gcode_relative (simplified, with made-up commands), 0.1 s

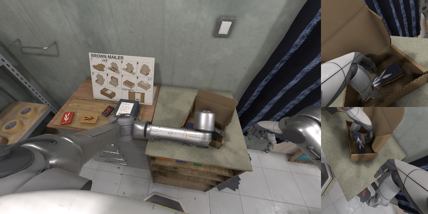R 487 -345 976, -29 -17 -94, 80 50 -34, 42, tips 12 11 134, 16 91 135, 7 47 80, -11 43 71. L 552 -113 910, 0 0 -100, -98 21 0, 52, tips 13 -16 134, 25 -85 136, 6 -85 135, -12 -85 131. Base. Head 15 50. Camera 130 17 1540, 62 17 -77, 26 -97 0

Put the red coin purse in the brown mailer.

T1 G91 G1 X0.0 Y0.0 Z0.0 A0.0 B0.0 C0.0 S42.7
T2 G91 G1 X-2.2 Y0.8 Z16.3 A-0.1 B-0.1 C-0.2 S52.3
T2 M100 (middle) 0.0 -1.7 0.0
T2 M100 (ring) 0.0 -1.0 0.0
